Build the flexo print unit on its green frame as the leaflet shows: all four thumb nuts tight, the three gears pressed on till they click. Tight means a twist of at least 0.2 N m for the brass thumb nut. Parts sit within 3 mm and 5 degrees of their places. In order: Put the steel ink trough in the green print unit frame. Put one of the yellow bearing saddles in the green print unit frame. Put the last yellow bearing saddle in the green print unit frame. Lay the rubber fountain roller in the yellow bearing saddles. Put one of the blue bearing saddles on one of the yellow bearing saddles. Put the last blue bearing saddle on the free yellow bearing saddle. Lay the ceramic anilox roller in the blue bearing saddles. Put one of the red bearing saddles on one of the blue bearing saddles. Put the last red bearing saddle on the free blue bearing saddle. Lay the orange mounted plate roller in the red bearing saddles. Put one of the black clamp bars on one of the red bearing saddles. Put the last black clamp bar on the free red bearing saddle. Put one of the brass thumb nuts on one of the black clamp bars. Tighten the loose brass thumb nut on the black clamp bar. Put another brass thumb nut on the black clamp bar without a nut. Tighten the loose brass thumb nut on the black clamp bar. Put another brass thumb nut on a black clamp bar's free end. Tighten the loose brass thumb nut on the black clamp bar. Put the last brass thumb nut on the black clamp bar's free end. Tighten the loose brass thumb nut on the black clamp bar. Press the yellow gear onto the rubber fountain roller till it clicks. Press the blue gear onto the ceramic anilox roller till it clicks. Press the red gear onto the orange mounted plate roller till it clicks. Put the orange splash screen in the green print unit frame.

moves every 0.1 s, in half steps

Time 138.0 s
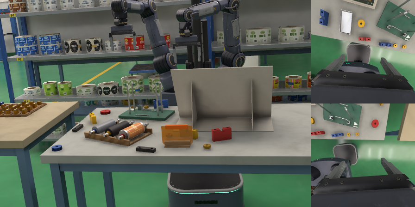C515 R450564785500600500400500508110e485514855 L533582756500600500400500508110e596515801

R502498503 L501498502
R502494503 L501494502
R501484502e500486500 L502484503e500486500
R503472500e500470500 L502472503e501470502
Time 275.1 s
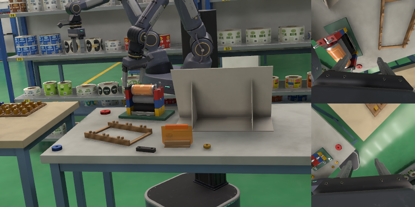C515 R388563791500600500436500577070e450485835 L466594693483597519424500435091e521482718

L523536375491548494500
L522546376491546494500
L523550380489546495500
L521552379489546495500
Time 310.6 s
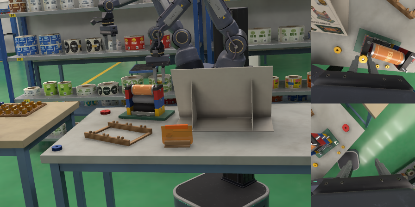C515 R431563795500600500438500578070e494485838 L496599720501600501404501527026e552486728

L501498494500612500500
L499498496500614500500
L499498496500612503500
L499498496500614503500
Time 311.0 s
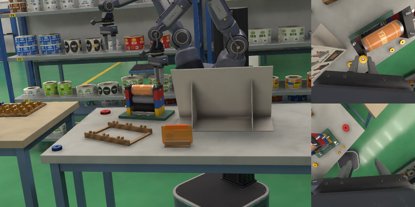C515 R431563795500600500438500578070e494485838 L496599720502600500455501589026e553487720

L499498496501612502500
L499498496500610500500
L498498497500612503500
L499498498500612503500
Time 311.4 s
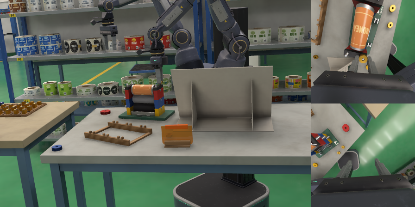C515 R431563795500600500438500578070e494485838 L496599720501600499535500594026e554489712

L499498498501612502500
L499498498500612500500
L499498498501612502500
L499498498501612502500e505512472
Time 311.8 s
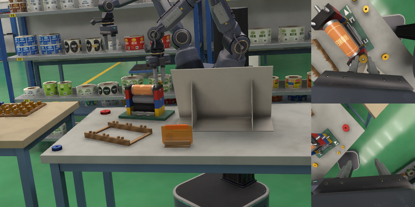C515 R431563795500600500438500578070e494485838 L496599720501600499593500537026e555492705

L499498498501612502500
L500498500500610503500
L500498500500612503500
L500498500500614500500
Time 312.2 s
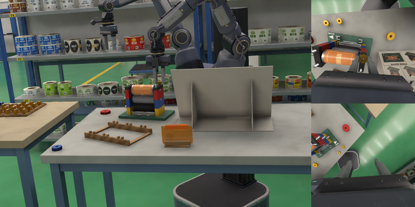C515 R431563795500600500438500578070e494485838 L495599720499600499590500457026e556495699

L502498499500612500500
L502498499501608502500
L502498499500612500500
L502498499500612500500
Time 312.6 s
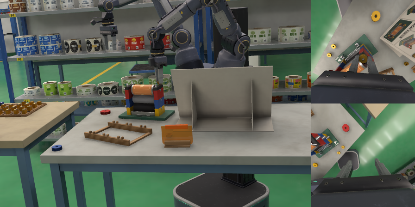C515 R431563795500600500438500578070e494485838 L495599720499600500528500404026e557500692

L502498499500582500500
L503498498500538500500
hold
hold
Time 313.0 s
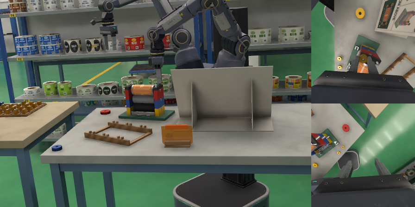C515 R431563795500600500438500578070e494485838 L495599720499600500491500400026e557502689

L503498500500500500500
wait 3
L503498500500500500514
L503498500500500500507
hold
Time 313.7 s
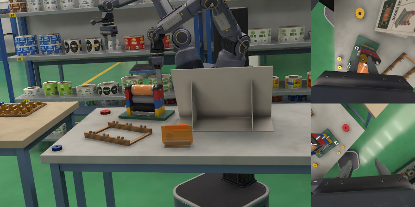C515 R431563795500600500438500578070e494485838 L495599720500600500491500400030e557502689

hold
L502500499500494500500
L503498498500456500500
L503498498501416502500
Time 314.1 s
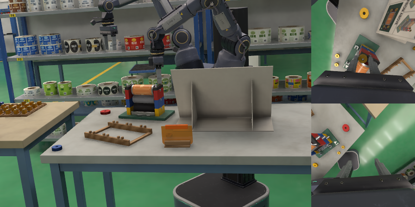C515 R431563795500600500438500578070e494485838 L495599720499600500513500401033e557501690

L502498499501394502500
L503498500500392500500
L503496500500390500500
L503498500500388500500
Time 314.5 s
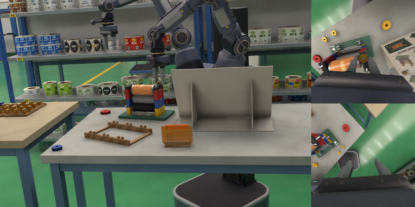C515 R431563795500600500438500578070e494485838 L495599720499600500581501441033e557496696

L503498500500388500500
L502498499498390501500
L503498500497388500500
L503498500500390500500
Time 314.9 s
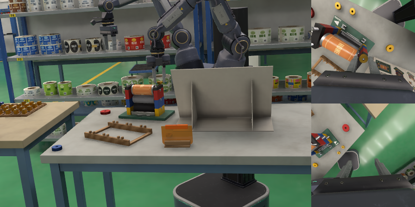C515 R431563795500600500438500578070e494485838 L495599720500600499598501520033e556492703

L502498499500392500500
L503498498500388500500
L503498500500388500500
L504500502500390500500
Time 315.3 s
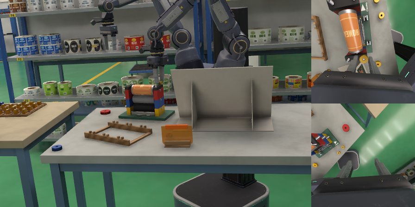C515 R431563795500600500438500578070e494485838 L495598720500600499552500585033e555490710

L503500500500390500500
L504498499500390500500
L503498500500392500500
L503500500500390500500
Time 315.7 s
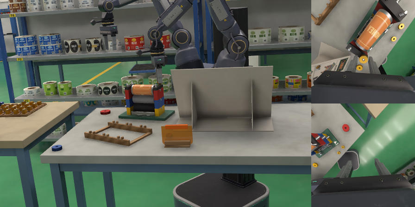C515 R431563795500600500438500578070e494485838 L495598720501600500472500596033e554488717

L503500500500388500500
L503498500500390500500
L503498500500390500500
L503500500500390500500
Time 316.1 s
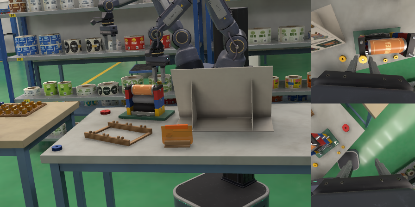C515 R431563795500600500438500578070e494485838 L495598720501600501411500545033e552486725

L503500500500388500500
L503498500498390501500
L503498500499390498500
L503500500500390500500
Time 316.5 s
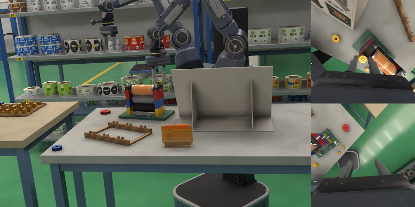C515 R431563795500600500438500578070e494485838 L495598720501600501406501465033e551486734

L502500499500390500500
L504498499500394500500
L503498500498432501500
L503500500498474501500
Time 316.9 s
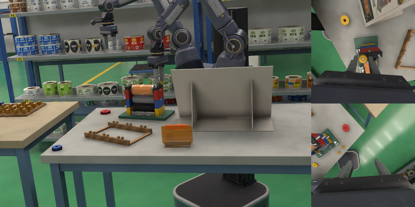C515 R431563795500600500438500578070e494485838 L495599720500600501444500417033e549487743

L502498499500496500500
L503498498500500500468
hold
hold
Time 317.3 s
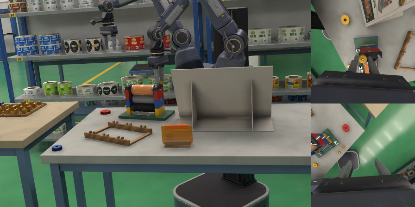C515 R431563795500600500438500578070e494485838 L496599720500600501445501417026e549487743

hold
hold
hold
L502498499500506500500
L502498499500542500500
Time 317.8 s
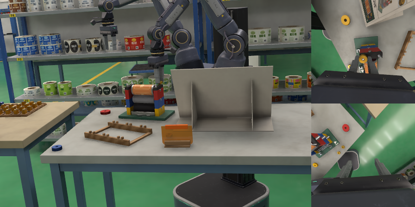C515 R431563795500600500438500578070e494485838 L496599720500600501443501418025e549487743

L502498499500584500500
L502498499501606502500
L502498499501610502500
L502498499501610502500
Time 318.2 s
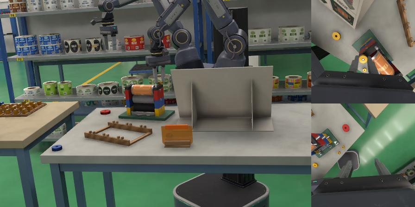C515 R431563795500600500438500578070e494485838 L496599720500600501403501474025e551486734

L502498499500612500500
L502498499500612500500
L502498499500612500500
L500498497500614500500
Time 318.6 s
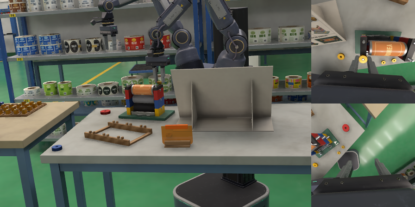C515 R431563795500600500438500578070e494485838 L496599720501600500415501553025e552486725

L500498497500614500500
L500498497500612500500
L500498497500612500500
L500498497501612502500
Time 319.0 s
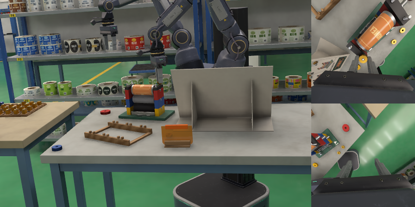C515 R431563795500600500438500578070e494485838 L496599720501600499483501599025e553488717

L500498497501610502500
L500498497500610500500
L500498497500612500500
L500498497500612500500
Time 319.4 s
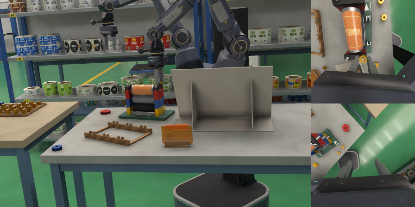C515 R431563795500600500438500578070e494485838 L496599720501600499561500580026e555490709

L500498497501614502500
L500498497501610502500
L500498497500610500500
L500498497500612500500
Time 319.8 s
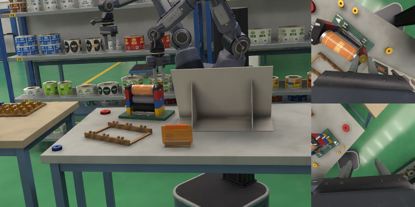C515 R431563795500600500438500578070e494485838 L496599720500600499600500509026e556493702

L500498497500614500500
L500498497501612502500
L500498497500614503500
L500498497500612503500
